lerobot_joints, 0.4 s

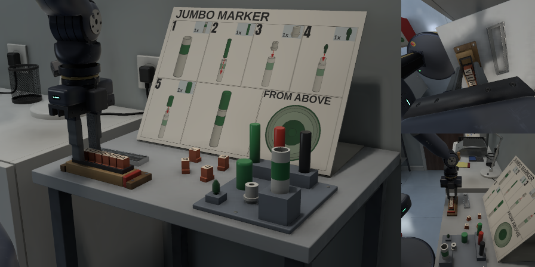R joints -40 38 99 0 44 -74, 374 262 42, 0 0 -100, 92 40 -1, 30. Torso joints 471. Base. Camera 58 -608 345, 51 81 -29, 84 -54 -2
{"j1.pos": -39.8, "j2.pos": 38.0, "j3.pos": 98.6, "j4.pos": 0.0, "j5.pos": 43.6, "j6.pos": -73.7, "grip.pos": 27, "t1.pos": 470.9, "forward.pos": 0.0, "left.pos": 0.0, "turn_left.pos": 0.0}

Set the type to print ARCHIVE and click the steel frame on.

{"j1.pos": -39.0, "j2.pos": 35.9, "j3.pos": 97.8, "j4.pos": 0.1, "j5.pos": 46.7, "j6.pos": -74.5, "grip.pos": 27, "t1.pos": 470.9, "forward.pos": 0.0, "left.pos": 0.0, "turn_left.pos": 0.0}
